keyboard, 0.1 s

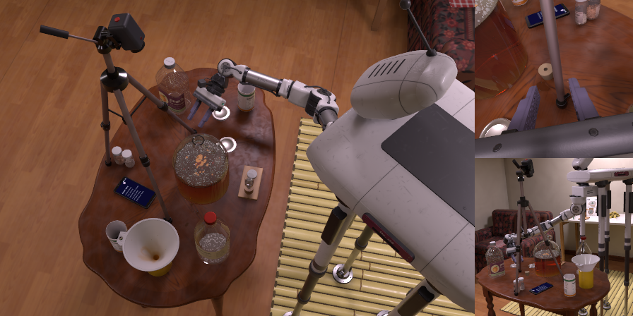R -149 1554 1074, -53 56 -64, -78 -1 63, 41. Base. Camera 1639, 0 86 51, 100 0 0

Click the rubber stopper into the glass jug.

> d6 r1 s10 e4 j1
